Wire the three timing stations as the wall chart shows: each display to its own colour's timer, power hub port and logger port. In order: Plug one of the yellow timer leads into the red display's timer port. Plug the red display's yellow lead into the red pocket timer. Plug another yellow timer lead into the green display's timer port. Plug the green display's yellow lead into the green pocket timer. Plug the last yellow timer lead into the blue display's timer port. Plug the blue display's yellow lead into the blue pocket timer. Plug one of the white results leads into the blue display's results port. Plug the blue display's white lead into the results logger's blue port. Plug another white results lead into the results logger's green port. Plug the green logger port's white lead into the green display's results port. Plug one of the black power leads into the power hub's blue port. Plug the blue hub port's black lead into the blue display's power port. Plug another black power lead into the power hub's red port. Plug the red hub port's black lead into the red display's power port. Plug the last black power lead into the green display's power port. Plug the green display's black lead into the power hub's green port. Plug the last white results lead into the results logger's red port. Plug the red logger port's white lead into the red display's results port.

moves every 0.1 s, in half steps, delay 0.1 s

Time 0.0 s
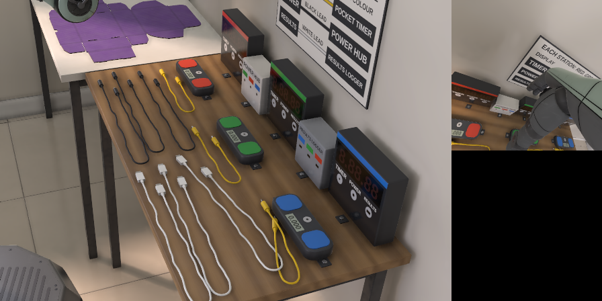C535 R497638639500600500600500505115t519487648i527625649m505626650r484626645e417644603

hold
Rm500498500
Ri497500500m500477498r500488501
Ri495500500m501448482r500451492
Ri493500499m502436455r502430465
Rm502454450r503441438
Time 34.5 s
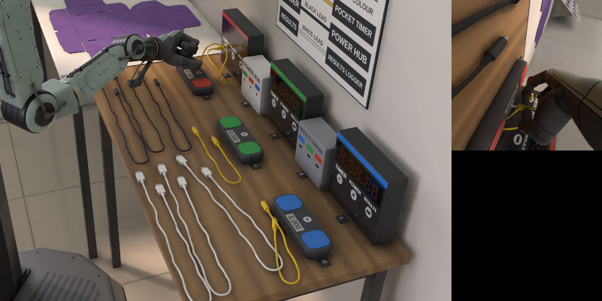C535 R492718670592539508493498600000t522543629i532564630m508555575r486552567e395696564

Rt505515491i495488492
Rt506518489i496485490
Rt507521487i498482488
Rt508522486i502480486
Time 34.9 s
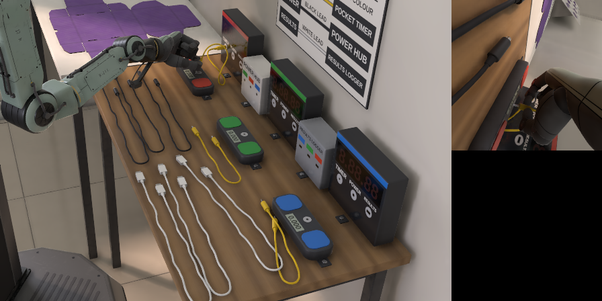C535 R492719669592539508492498600000t520543628i525566631m508555575r486552567e395696564

R500504500t508525485i504478485
Rt509527483i506476483
R498508499
R496514499502500501500i506476482
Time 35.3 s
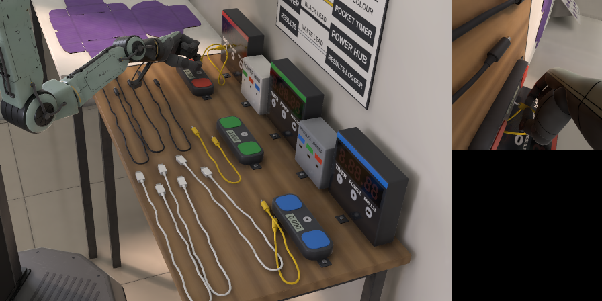C535 R492719669592539508492498600000t521544628i525566631m508555575r486552567e395696564

R496522500505500504500
R496530499504500508500
R497534497502500511500t507526484i506475481
R497536497500500513500
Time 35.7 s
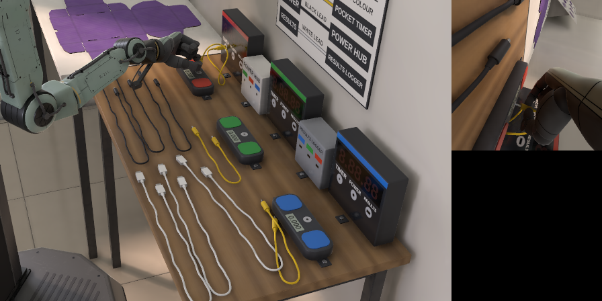C535 R492720670590543510492494600000t516545627i525566631m508555575r486552567e396696565

R496534494498500510500
hold
hold
hold
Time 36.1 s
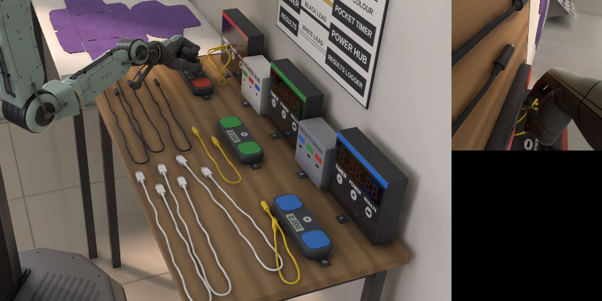C535 R492723670588546509492494600000t512546626i525565631m508555575r486552567e396696565

hold
hold
R500506496498500493500t508513494i503487492
R498500495497500486500t501500500i500499500
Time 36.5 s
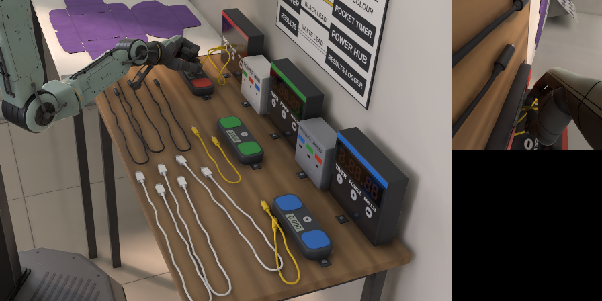C535 R492723670589544509492495600000t512546626i525565631m508555575r486552567e395696564

R494492498496500488500t500499500i501500500
R492482499496500492500i501501500
R487472500t501500499i500501499
R485470499498500499500t501499499
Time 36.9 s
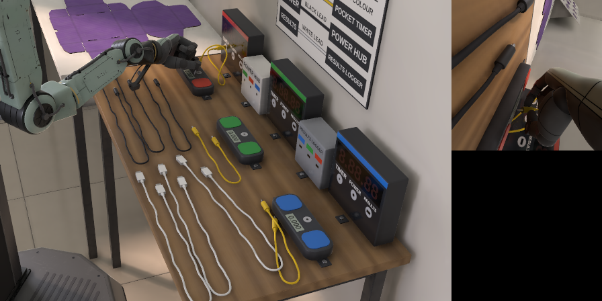C535 R490719669592539508492498600000t511544626i525566631m508555575r486552567e394696563

R490480498498500499500t501495500i499505499m500500501r500500501
Rt506490501i498511499m500499506r500498506
Rt508489503i498512500m500497509
Rt508495502i499507500m500498509r501499506
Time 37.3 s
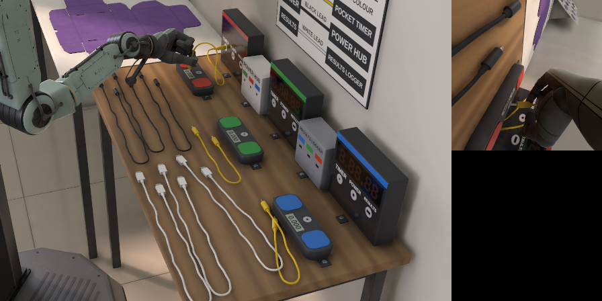C535 R489716669592539507492499600011t517535627i524576630m508553581r486550572e394696563

Rt505500501i500501500m500500507r501499506
Ri500499500m500501505r501499506
hold
Rm500500502r500499502
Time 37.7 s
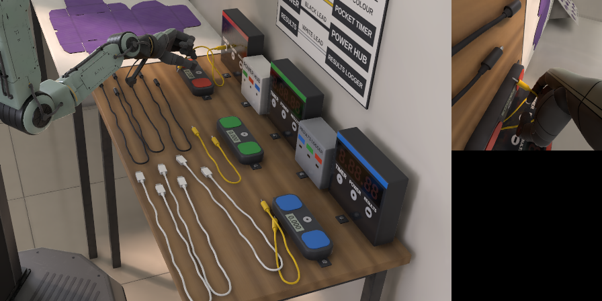C535 R489716669592539507492499600012t522534628i523578630m508553588r487549578e394696563

hold
R498500499t501499500i500501500r500500501
R487500495
R476500491t500499500
R470500489
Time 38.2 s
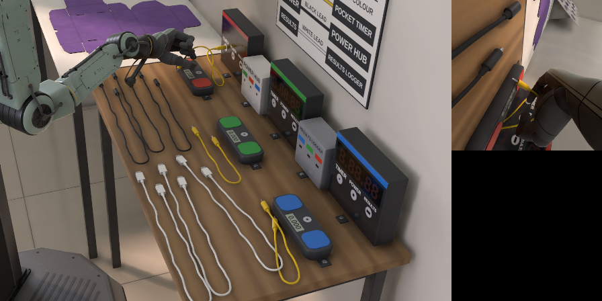C535 R487716668592539508492499600013t523534628i523579630m508553589r487549580e393696561

R469500486
R467500485
R466500487
R466500487
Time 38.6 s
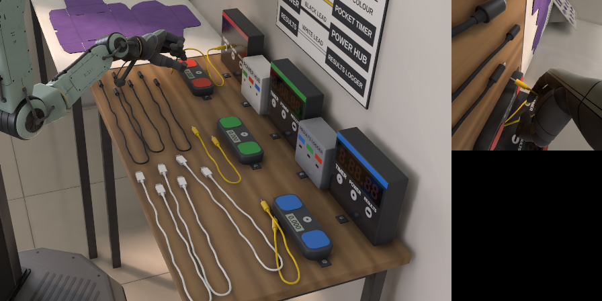C535 R480716665592539508492499600013t522534628i523579630m508553589r487549580e390696555

R466500487
R470500489
R476500491
R485500494
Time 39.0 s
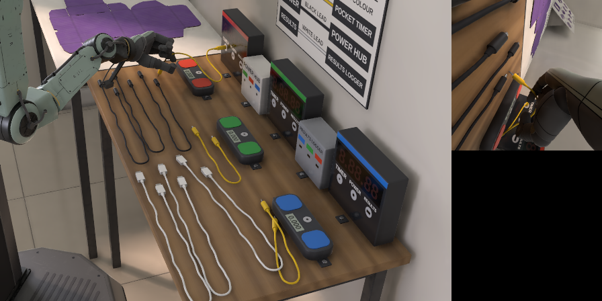C535 R473716663592539508492499600013t522534628i523579630m508553589r487549580e387696550

hold
hold
hold
R499502502500502511500t500496500i499504500
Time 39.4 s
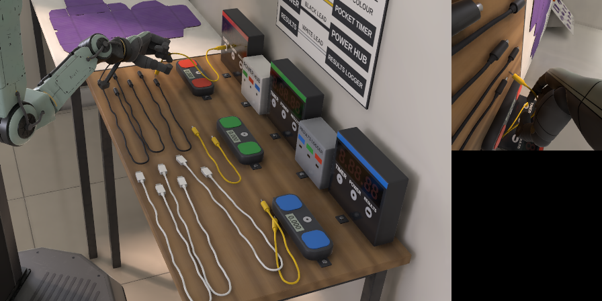C535 R471716662592539507492499600013t522534628i523579630m508553589r487549580e387696550

R499502504498506523500t500492501i499507500
R499502508497510535500t500490501i499510500
R498502510498514546500t498490505i498510505
R498504510499514549500t496490510i498509509
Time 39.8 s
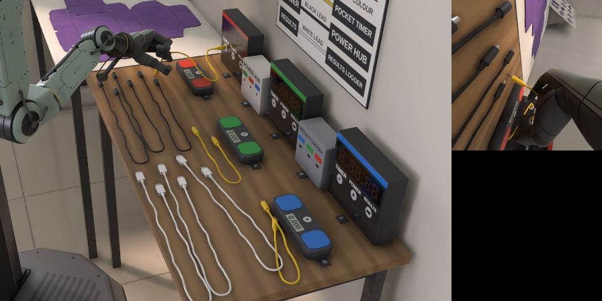C535 R471718663582557502498499600026t522525629i522588631m508553589r487549580e391696557

R496504509501514549500i498506508
R499504508503514550500t497497504
R502504507503514550500t498499501
R502504507505514549500
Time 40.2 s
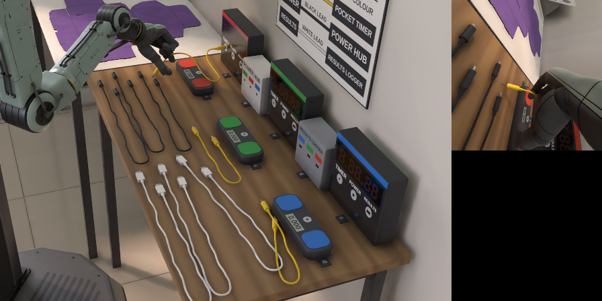C535 R469720665555583495509499600038t518517638i520595640m508553589r487549580e397696568

R501504509507514550500t502500500
R501502509507514550500
R502498507508514548500
R502498507510514547500
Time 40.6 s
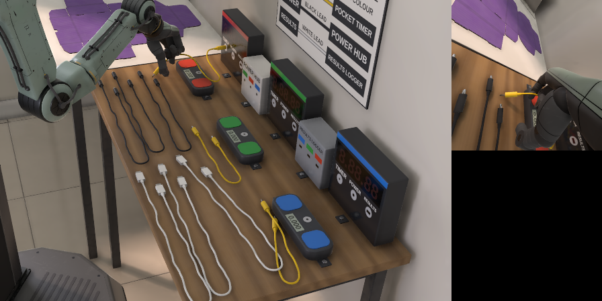C535 R467721667519598496520500598038t519517638i520595640m508553589r487549580e406694576

R503496510512516547500
R503496510515516546500
R502498507515514544500
R500500504512512537500
